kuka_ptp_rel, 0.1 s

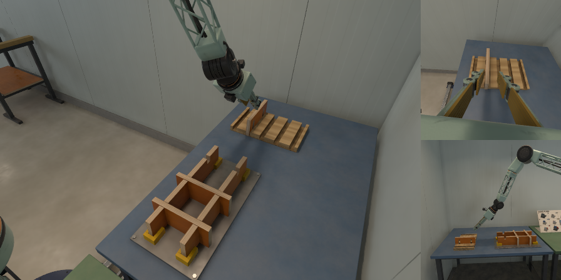R joints 31 59 95 -48 -23 27, 967 -457 196, 69 -8 -72, -11 -99 1, 43. Torso joints 325. Base. Camera 86 -778 743, 67 40 -63, 51 -86 -1

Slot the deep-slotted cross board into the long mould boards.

PTP_REL {A1 -0.45, A2 1.43, A3 -3.76, A4 -6.47, A5 0.66, A6 6.24}
